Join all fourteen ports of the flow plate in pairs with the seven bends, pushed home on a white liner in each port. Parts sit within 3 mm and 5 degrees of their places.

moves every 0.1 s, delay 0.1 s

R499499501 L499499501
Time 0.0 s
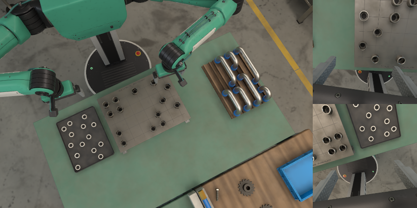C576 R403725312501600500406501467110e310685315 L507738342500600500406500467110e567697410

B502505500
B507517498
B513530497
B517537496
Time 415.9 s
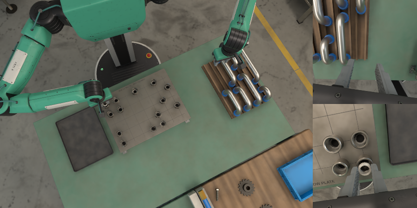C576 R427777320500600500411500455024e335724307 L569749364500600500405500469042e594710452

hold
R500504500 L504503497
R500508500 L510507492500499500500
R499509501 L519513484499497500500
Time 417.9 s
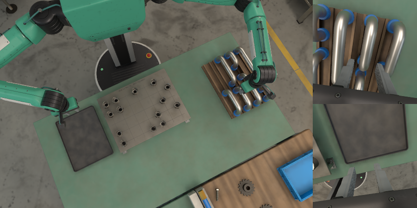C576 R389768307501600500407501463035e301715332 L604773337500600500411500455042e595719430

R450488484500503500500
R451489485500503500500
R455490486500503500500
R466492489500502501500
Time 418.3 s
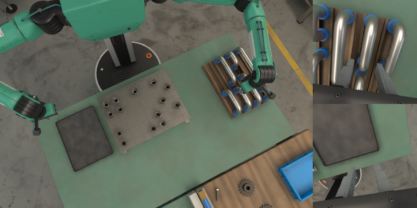C576 R367763299501600500405501468035e290712348 L604773337500600499411500455042e595719430

R478494493
R490497497
R497499500500501500500
hold
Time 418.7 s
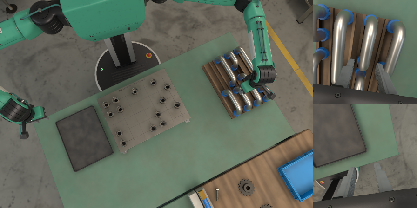C576 R359761296500600500405500469035e286710354 L604773337500600500411500455042e595719430

hold
L500504499
L502510495500501500500
L505517490e498504485
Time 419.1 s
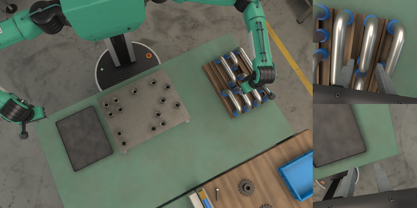C576 R359761296500600500405500470035e286710354 L604774336500600500411500455042e595720429

L506521487e498504481
L504519490e498506486
L502513495
L501506499
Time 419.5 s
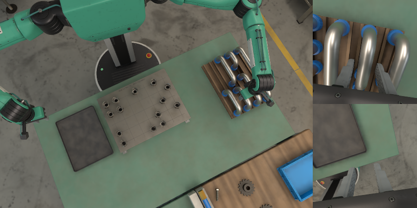C576 R359761296500600501405500470035e286711354 L606782331500600500411500455042e594722424

L500502501
hold
hold
L499499501500500500460
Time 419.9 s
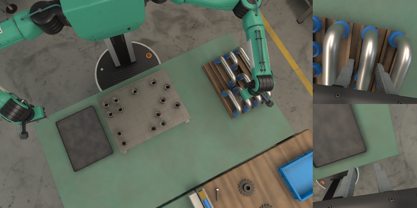C576 R359761296500600500405500470035e286711354 L607784331500600500411500455042e594723423

L499499501500500500460
L499499501500500500470
hold
L499498501
L500491501
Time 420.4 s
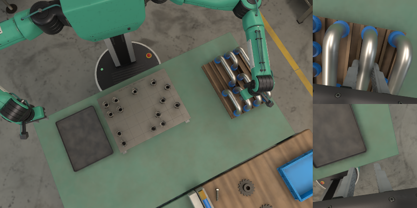C576 R359761296500600500405500470035e286711354 L606784331500600500411500455024e594723423

L500480501
L499465500
L499452500
L496451500
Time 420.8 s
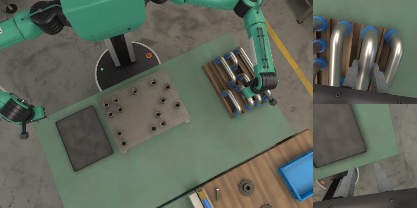C576 R359761296500600501405500470035e286711354 L606773331500600500411500455024e594721423

L491457499
L477472496
L463485493e499495491
L452494491
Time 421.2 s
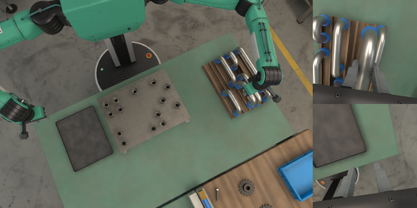C576 R359761296500600500405500470035e286711354 L599758329500600500411500455024e595717422

L447497490
L446499491
L446499491
L446500491
